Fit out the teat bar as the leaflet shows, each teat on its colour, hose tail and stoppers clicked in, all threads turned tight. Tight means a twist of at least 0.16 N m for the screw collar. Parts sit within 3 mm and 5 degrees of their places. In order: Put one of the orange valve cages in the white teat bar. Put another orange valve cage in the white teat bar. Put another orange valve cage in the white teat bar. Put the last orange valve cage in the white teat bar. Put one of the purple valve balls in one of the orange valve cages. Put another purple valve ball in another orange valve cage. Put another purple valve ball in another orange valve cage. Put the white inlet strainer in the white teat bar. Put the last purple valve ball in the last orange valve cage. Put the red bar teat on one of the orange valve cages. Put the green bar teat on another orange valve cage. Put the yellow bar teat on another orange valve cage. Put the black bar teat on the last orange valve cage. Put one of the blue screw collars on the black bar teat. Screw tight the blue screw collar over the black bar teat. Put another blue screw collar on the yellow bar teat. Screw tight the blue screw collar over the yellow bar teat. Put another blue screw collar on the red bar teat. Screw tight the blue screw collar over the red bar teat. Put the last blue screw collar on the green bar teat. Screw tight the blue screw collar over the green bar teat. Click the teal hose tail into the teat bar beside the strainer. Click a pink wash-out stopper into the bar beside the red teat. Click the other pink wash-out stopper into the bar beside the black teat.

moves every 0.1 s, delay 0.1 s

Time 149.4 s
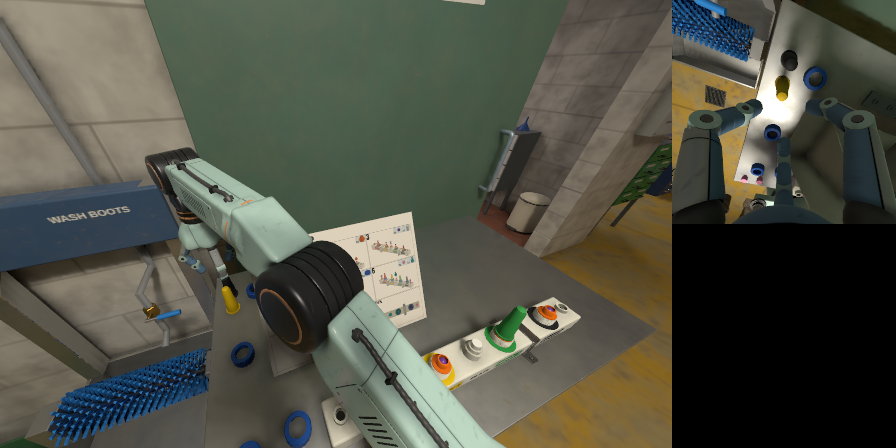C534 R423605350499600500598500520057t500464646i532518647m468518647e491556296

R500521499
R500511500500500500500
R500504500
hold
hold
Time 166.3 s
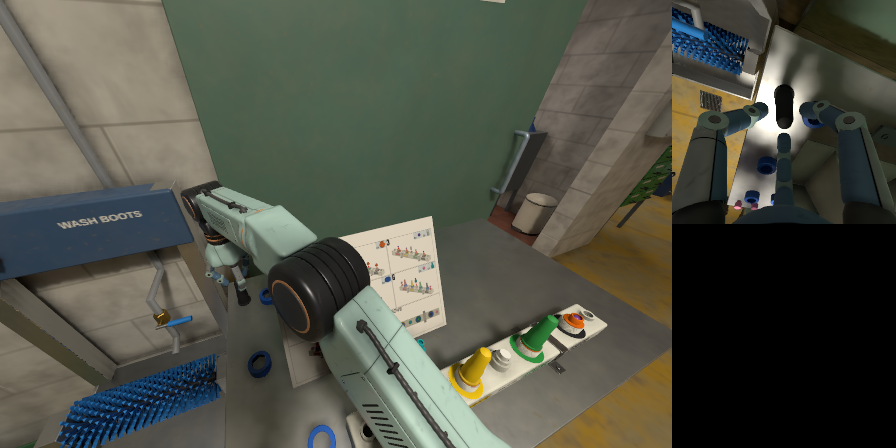C534 R428623357500600500598500520038t500473647i523514647m477514647e494557300

R500526500t500505500i495497500m505497500
R500521500t500505500i495497500m505497500
R500514500t500505500i495497500m505497500
R499507500t500505500i499499499m501499499
Rt500502499i496497498m504497498
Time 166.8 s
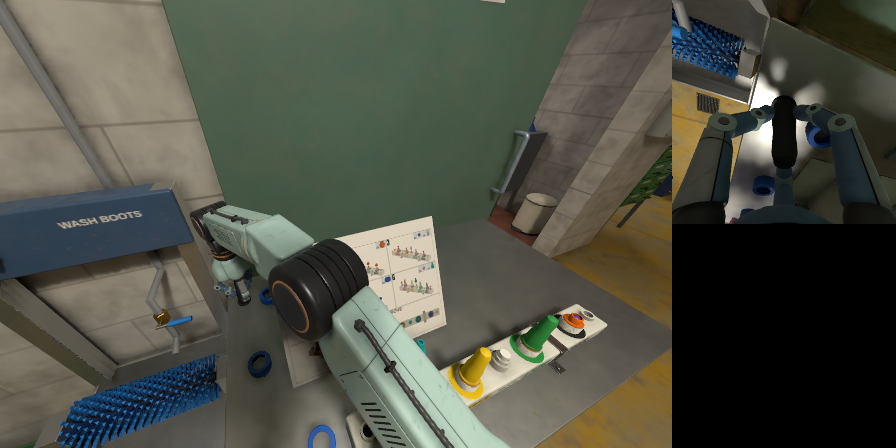C534 R428634357500600500598500520026t500480647i518510648m481511648e493558301

hold
R500502500i496498498
R500500500
R500492498
R502482494
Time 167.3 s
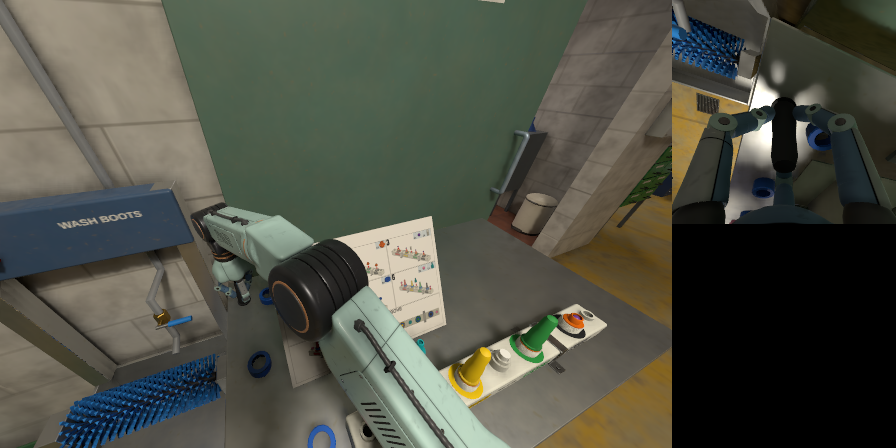C534 R428633357500600500598500520025t500479646i517510646m482510647e493558300

R506473482500499500500
R510471470
R514473460500499500500
R518477455500498500500
R520482454
